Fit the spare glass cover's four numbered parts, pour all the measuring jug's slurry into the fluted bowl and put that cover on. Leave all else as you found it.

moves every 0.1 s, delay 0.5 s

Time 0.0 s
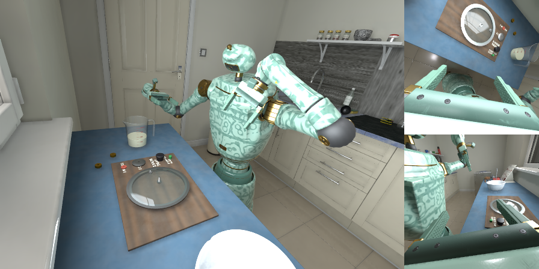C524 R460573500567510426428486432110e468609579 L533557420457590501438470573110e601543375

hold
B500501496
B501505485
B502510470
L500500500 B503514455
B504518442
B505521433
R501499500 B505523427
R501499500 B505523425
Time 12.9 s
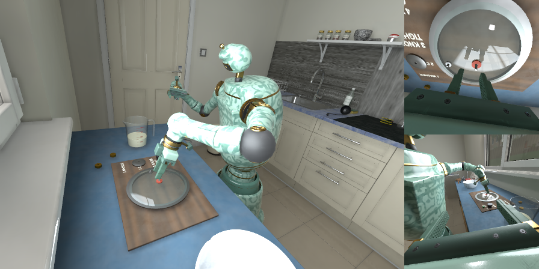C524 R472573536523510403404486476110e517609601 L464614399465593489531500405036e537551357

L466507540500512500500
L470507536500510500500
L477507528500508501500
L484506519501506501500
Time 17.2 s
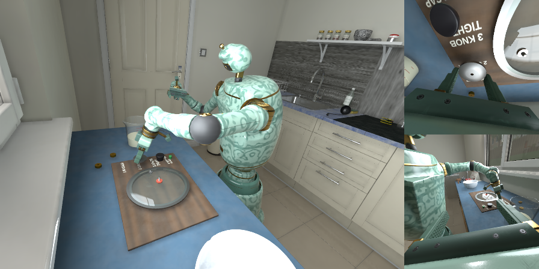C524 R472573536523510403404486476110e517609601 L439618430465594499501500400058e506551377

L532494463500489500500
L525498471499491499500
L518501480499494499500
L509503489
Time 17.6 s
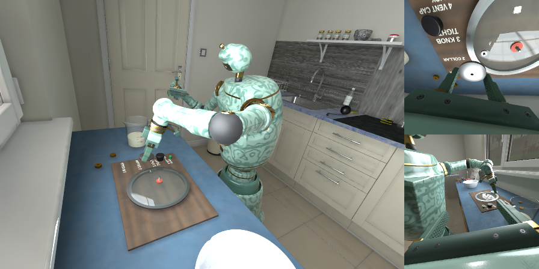C524 R472573536523510403404486476110e517609601 L450607415465594495516500401058e520546366

L504503495500498500500
hold
hold
hold
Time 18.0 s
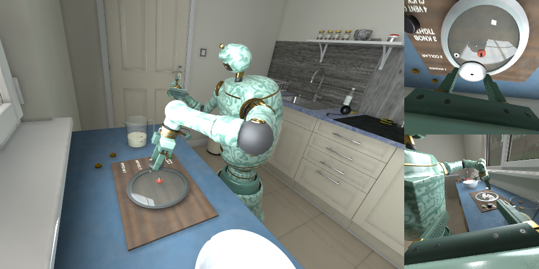C524 R472573536523510403404486476110e517609601 L462605399466594490530500405058e536547357

hold
L500500500
hold
hold
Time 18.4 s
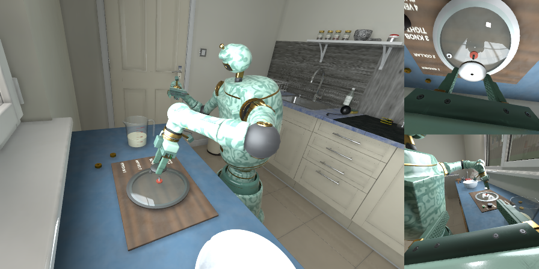C524 R472573536523510403404486476110e517609601 L465606396467594488533500406058e539547356

hold
L501503501
L501508501
L502516501
L502520502
L502518501
L501513501
L501511500
L501510500
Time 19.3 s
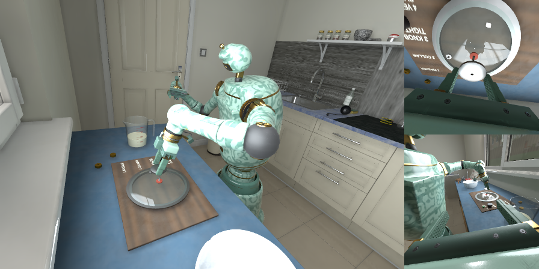C524 R472573536523510403404486476110e517609601 L465608396467594488533500406058e539548356

L501511500
L500511500
L500509500e497500501
L500505500
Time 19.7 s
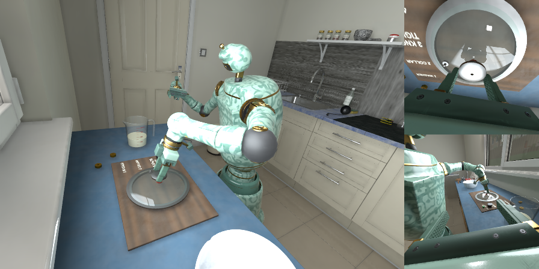C524 R472573536523510403404486476110e517609601 L465615396467594488533500406058e538551356

hold
L501500500500500500514
hold
hold
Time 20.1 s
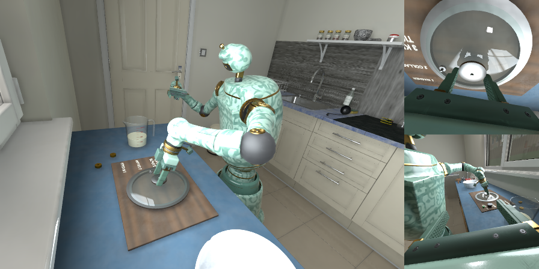C524 R472573536523510403404486476110e517609601 L465620396467594488533500406058e537553356

L500500500
hold
hold
L500496500
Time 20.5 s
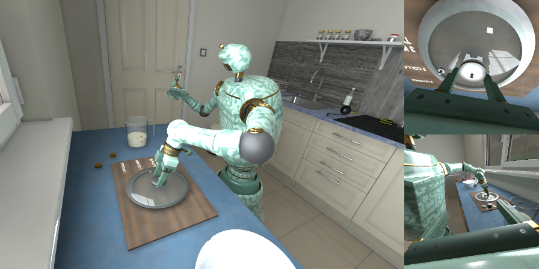C524 R472573536523510403404486476110e517610601 L465621396467594488533499406058e537552357

L500491500
L500484502501497500500
L500479504503493501500
L499481509506486501500
L499486512508478500500
L498493517510470500500
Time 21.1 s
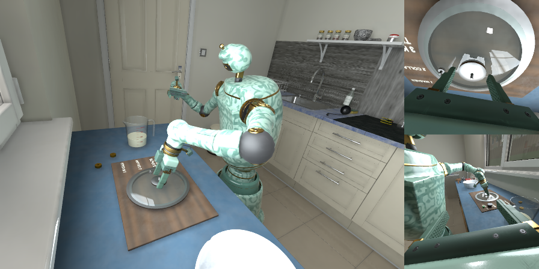C524 R472573536523510403404486476110e517610601 L465621397467594488533499406072e537552357

L497498520512465500500
L497500521512463500500
L497501520512462500500
L497501521511462500500
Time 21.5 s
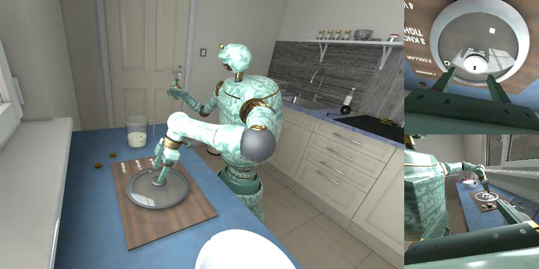C524 R472573536523510403404486476110e517610601 L465615398467594489540503408072e537550357

L497501521511462500500
L497501521510462500500
L497501521509461499488
L496501521509461499500
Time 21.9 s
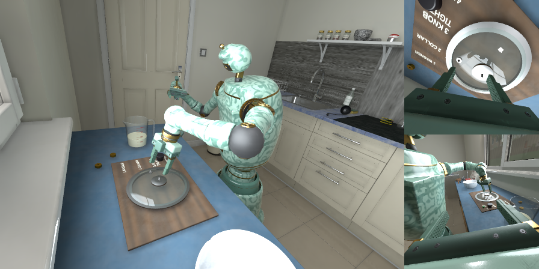C524 R472573536523510403404486476110e517610601 L464612406474596490580516441072e529550360

L496501521509461499500
L497501520508461499500
L497500521507461499500
L497500521506461498500
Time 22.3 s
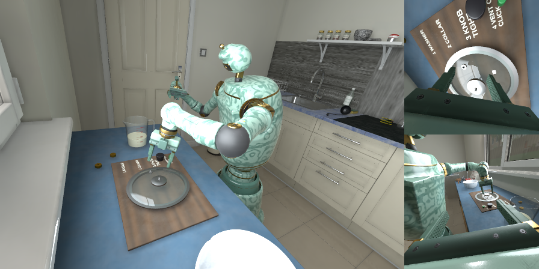C524 R472573536523510403404486476110e517610601 L463613415479598492598520495072e522553364

L497501521506461498500
L497501521505460498500
L497501521505460498500
L497500521504461497500
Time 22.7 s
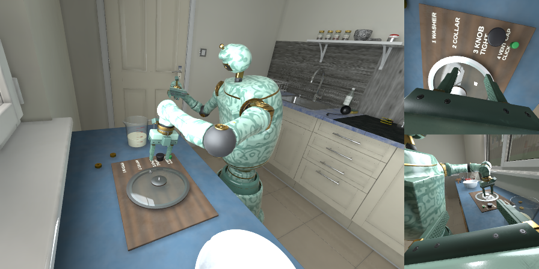C524 R472573536523510403404486476110e517610601 L462614424485599495585515551060e514557369

L497501520504461497500
L497501519503463497500
L498502518502467498500
L498503514501476498500
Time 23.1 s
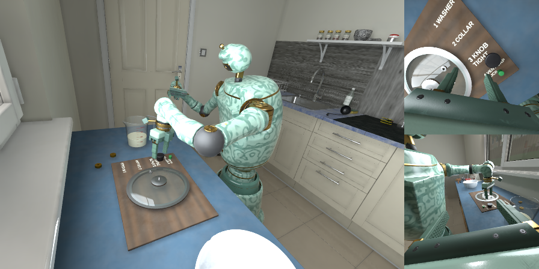C524 R472573536523510403404486476110e517610601 L461614432491599496550508586060e507561375

L499504509501484499500
L500504504501491499500
L500503501
L500502500
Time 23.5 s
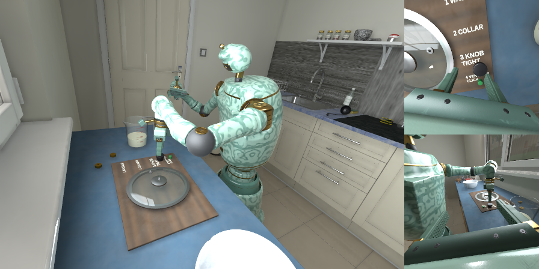C524 R472573536523510403404486476110e517610601 L460615441497600499489501599060e502566382

hold
hold
hold
hold
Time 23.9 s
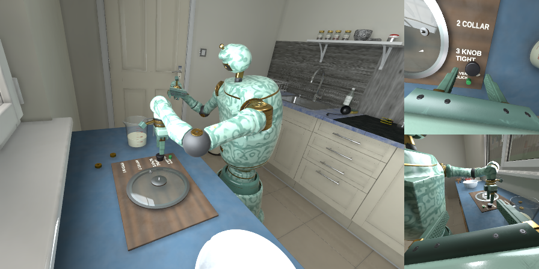C524 R472573536523510403404486476110e517610601 L459616446500600500463500593060e500569386

L500503500
L500508501
L501515501
L501519502
L501518501
L500515501
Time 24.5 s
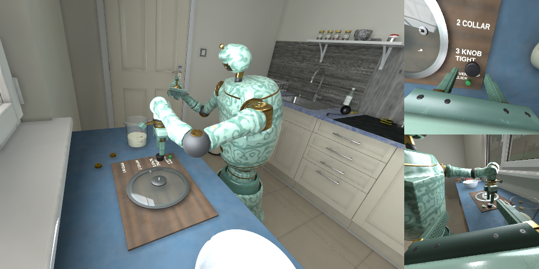C524 R472573536523510403404486476110e517610601 L459617446500600500463500593060e500570386

L500509500
L500504500
L501501500
hold
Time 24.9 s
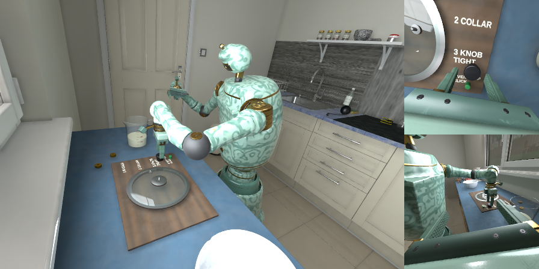C524 R472573536523510403404486476110e517610601 L459622446500600500463500593060e500573386

L501499500500500501460
L500499500500500500460
L500500500500500500460
L501500500500500500490
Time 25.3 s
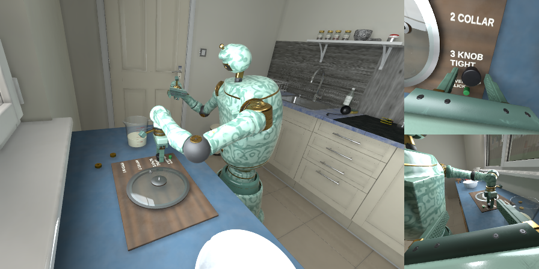C524 R472573536523510403404486476110e517610601 L459627446500600500463500593060e501575387

L501500500500500500490
L501500500500500500490
hold
hold
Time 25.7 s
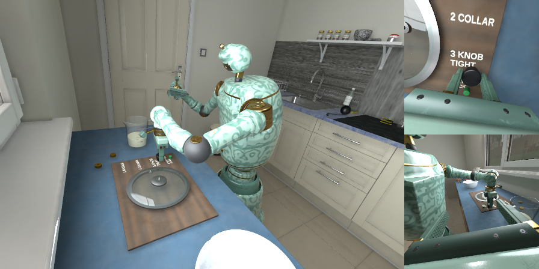C524 R472573536523510403404486476110e517610601 L459627446500600500463500593039e501576387

hold
hold
L500496500
L501491498
L503483493500499500500
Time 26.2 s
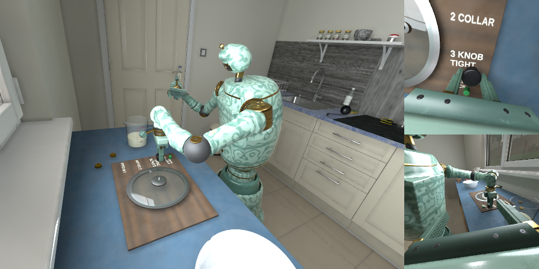C524 R472573536523510403404486476110e517610601 L459627446500600500463500593039e501576387

L505477485500498500500
L507473474500497500500
L510472465500496500500
L511476457500494500500
L513481452500494500500
L514487448500493499500
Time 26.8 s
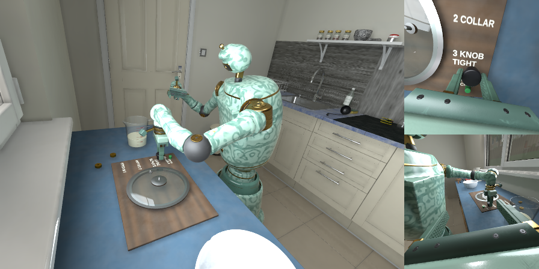C524 R472573536523510403404486476110e517610601 L460624445500600500462500593039e501574385

L514491448500493499500
L513494450500494500500
L511495456499495500500
L509498467499495500500
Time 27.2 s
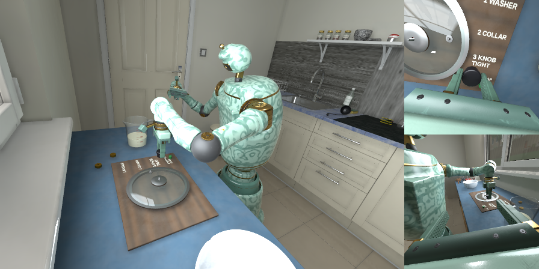C524 R472573536523510403404486476110e517610601 L462613431499600500457500590039e508567375

L506501478
L503503488
L501503495
L500502499500499500500
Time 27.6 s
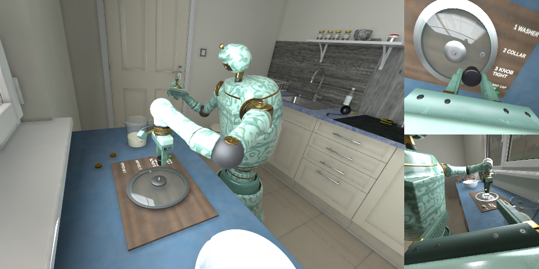C524 R472573536523510403404486476110e517610601 L467609409500600501449499586039e523563363

hold
L501499501500500500500
hold
hold
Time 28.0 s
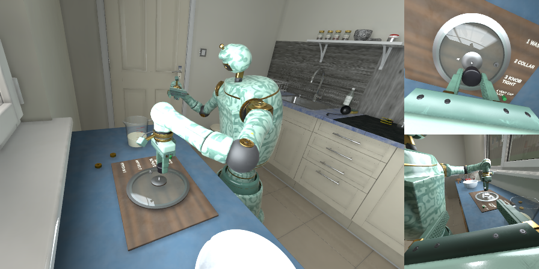C524 R472573536523510403404486476110e517610601 L469609399500600500445500583039e530562359

L500500500
hold
hold
L499501499
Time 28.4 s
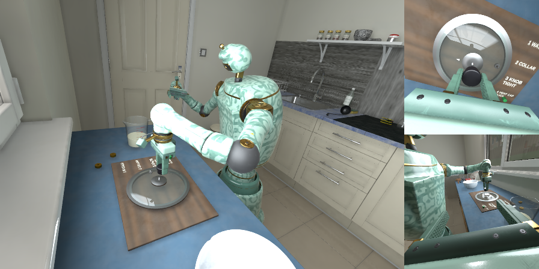C524 R472573536523510403404486476110e517610601 L469610398500600500444500583039e530562359

L498504498
L496507497
L495509496
L496509497
L498507499
L499506500
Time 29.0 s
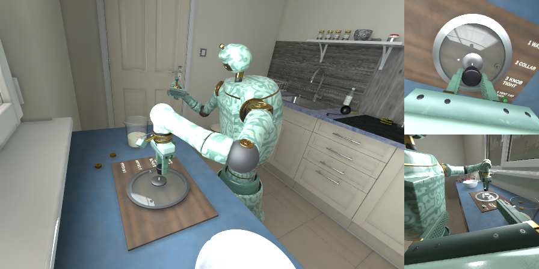C524 R472573536523510403404486476110e517610601 L469610398500600500444500583039e530562359

L500505500
L500505500
L501507500
L501508500
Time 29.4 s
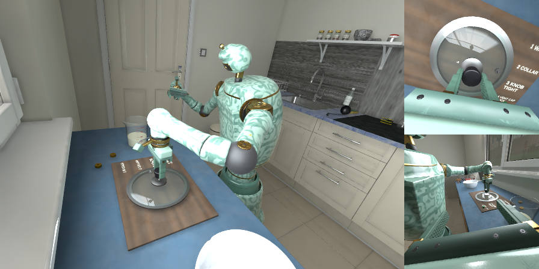C524 R472573536523510403404486476110e517610601 L467614397500600500444500583039e530564360

L501509500
hold
hold
L500507500
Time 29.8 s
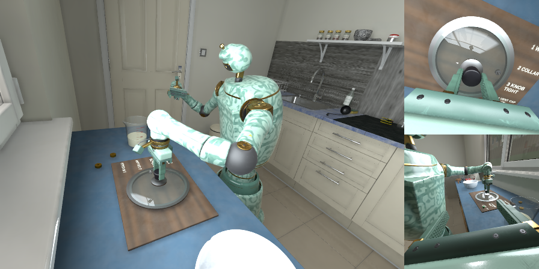C524 R472573536523510403404486476110e517609601 L467615397500600500444500583039e530565360

L501505500
L501502500
L501499500
L501498500
hold
L501500500
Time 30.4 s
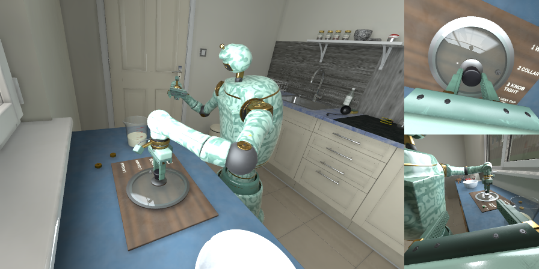C524 R472574536523510403404486476110e517610601 L467615397500600500444500583039e530565360

L501503500
L501504500
L500505499
L500504500
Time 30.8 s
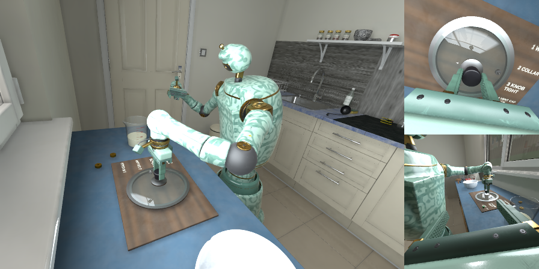C524 R472573536523510403404486476110e517610601 L467615397500600500445500583039e530564360

L500503500
hold
hold
R501501494500500500460 L501500500500512500500
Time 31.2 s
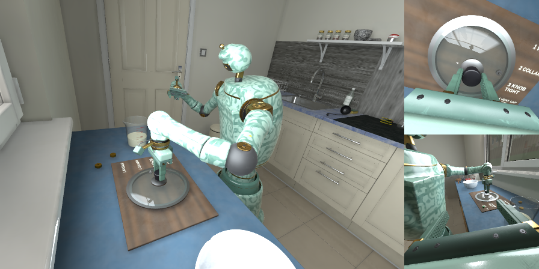C524 R472573536523510403404486476110e517610601 L467616397500600500445500583039e530565360

R502502486501500500460 L501500500500526500500
R504504474503500500460 L501500500500540500500
R505506463504500500460 L501500500500548500500
R507508453504499501460 L501500500500551500500
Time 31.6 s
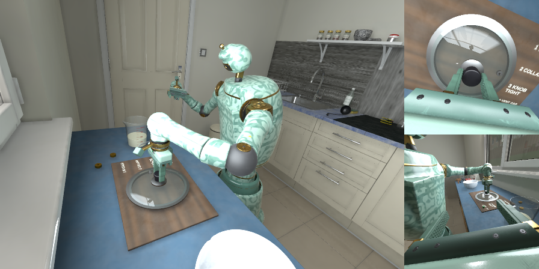C524 R472573536523510403404486476110e517610601 L467617397500600500444500583039e530565360

R507509447505499501460e483509475 L501500500500552500500
R507510444505500500500e481509470 L501500500500552500500
R507510443506500500500e480508469 L501500500500552500500
R506512443506500501500e479506468 L501500500500553500500
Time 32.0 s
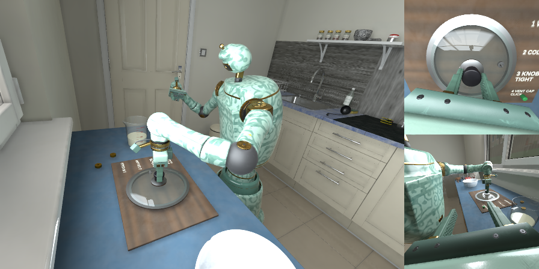C524 R473575528523513403404487476055e516611599 L467617397500600500484500599039e530564360

R505513444506500501500e479504467 L501500500500553500500
R505514444506500501500e480502465 L501500500500552500500
R504514444506500500500e481500463 L501500500501552500500
R504515445507500500500e482499461 L501500500501552500500
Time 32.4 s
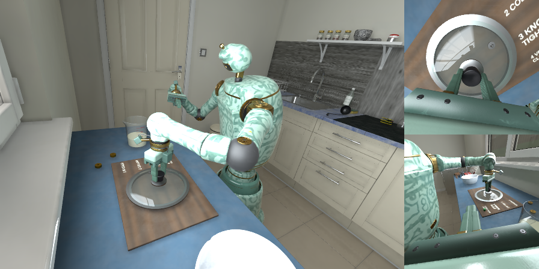C524 R475579505524519405404489473000e509614589 L467617397500600500555500583039e530561360

R503517445507500501500e484498460 L501501500500552500500
R501519445507500501500e486496460 L501501500500552500500
R500520445507500501500e488494459 L501501500500552500500
R499522446508500501500e489492458 L501501500500552500500
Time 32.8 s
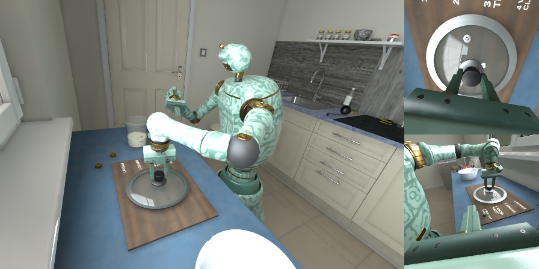C524 R476585482525528407405491471000e499616576 L467617397500600499597500522039e529558360

R498524447508500501500e491491458 L501501500501551500500
R496526448509500501500e493489458 L501501500501540500500
R495528450509500501500e495487458 L501501500500527501500
R493528453509501501500e497486460 L501501500500514501500
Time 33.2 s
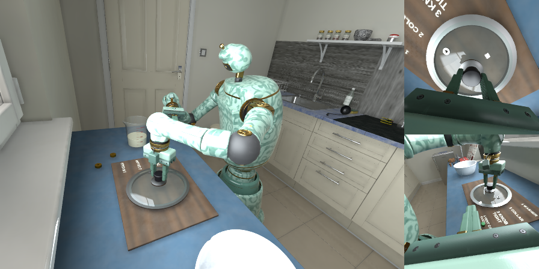C524 R476592459526537411405494469000e492615559 L467617397500600500586500450039e529556360

R493528458508501501500e499486463
R494525468507500501500e501488470
R496520479505500501500
R497512489
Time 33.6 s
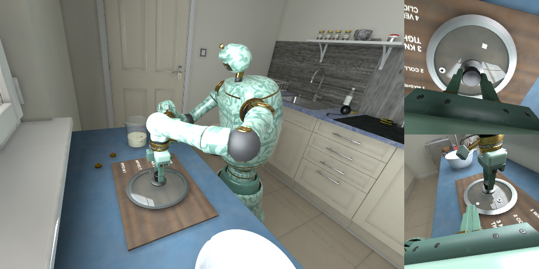C524 R474602437527547416405497468000e487611542 L467617397500600499539499408039e529553360

R498507496501501501500
R500503499
hold
hold
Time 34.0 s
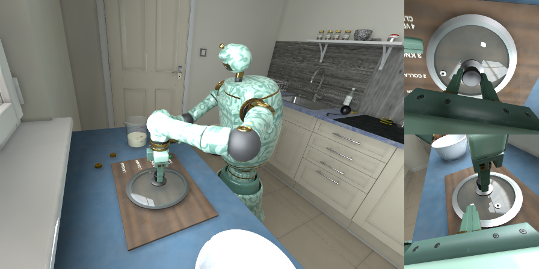C524 R471613421528556422406500467000e486605527 L467617397500600499531499405039e529553360

hold
R500500500
hold
hold
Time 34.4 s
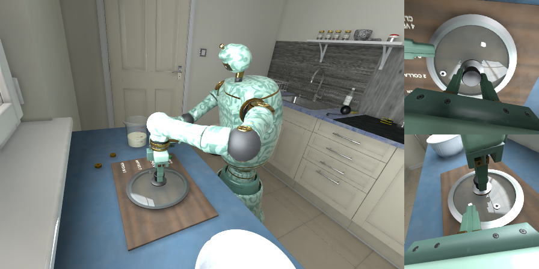C524 R470616419527557423405500467000e486604524 L467617397500600499531499405039e529553360

hold
hold
L501501500501499500512
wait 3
L500499501500498500500
R501501500 L500499501500487500500
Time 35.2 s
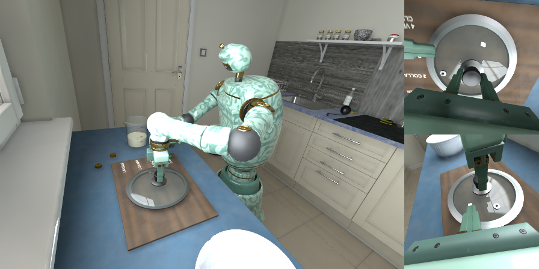C524 R470616419526558423405500468000e486604524 L467617397500600499531499405040e529553360

R501502501 L500499500500473500500
R501505501 L500499500500459500500
R501507501 L500500500500451500500
R502510501 L501500500500446500500
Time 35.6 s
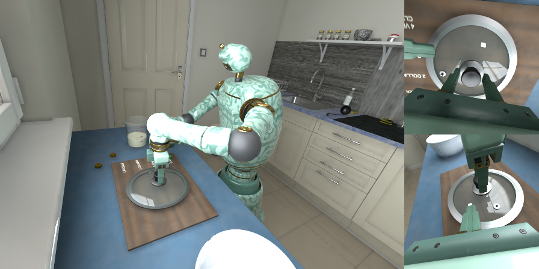C524 R470616419526558423405500468000e486604524 L467618397500600500532500405051e529553360

R502511502 L501499500500445500500
R502510501 L501499500500445500500
R501508501 L500500500500446500500
R501506500 L500500500500446500500
